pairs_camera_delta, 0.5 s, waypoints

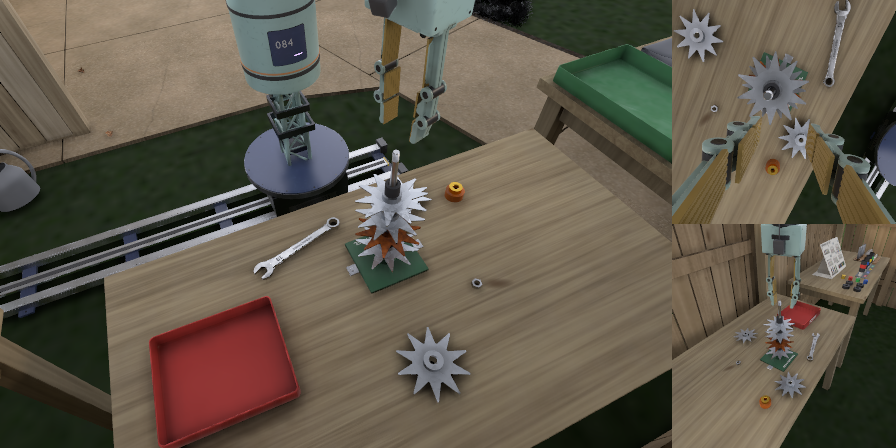R 112 -175 633, 4 61 79, -63 -59 50, 58. Camera 741, -4 -62 -79

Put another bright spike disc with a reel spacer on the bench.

position x=-13 y=+66 z=+10 rotation rx=-0.2 ry=-0.1 rz=+0.2
